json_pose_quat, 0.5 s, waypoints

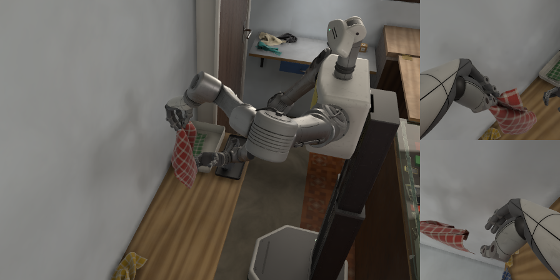R 523 126 226, -4 92 40, 99 8 -8, 36, tips 14 25 134, 25 77 136, 7 77 136, -12 77 131. L 565 259 538, 0 0 -100, -97 26 0, 0, tips 17 -42 134, 27 -53 135, 7 -53 136, -12 -52 132. Base. Camera 178 1222 1371, 21 -72 -66, -96 -29 1
{"right": {"position": [0.523, 0.126, 0.226], "rotation": [0.629, -0.396, -0.378, -0.552], "gripper": 0.036, "thumb": [0.014, 0.025, 0.134], "index": [0.025, 0.077, 0.136], "middle": [0.007, 0.077, 0.136], "ring": [-0.012, 0.077, 0.131]}, "left": {"position": [0.565, 0.259, 0.538], "rotation": [0.001, 0.609, -0.793, 0.001], "gripper": 0.000, "thumb": [0.017, -0.042, 0.134], "index": [0.027, -0.053, 0.135], "middle": [0.007, -0.053, 0.136], "ring": [-0.012, -0.052, 0.132]}, "base": [0.000, 0.000, 0.000]}

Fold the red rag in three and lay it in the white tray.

{"right": {"position": [0.522, 0.136, 0.261], "rotation": [0.655, -0.330, -0.259, -0.629], "ring": [-0.012, 0.078, 0.132]}, "left": {"position": [0.570, 0.216, 0.592], "rotation": [0.001, 0.609, -0.793, 0.000], "thumb": [0.020, -0.065, 0.124], "index": [0.021, -0.040, 0.130], "middle": [0.006, -0.045, 0.132]}}
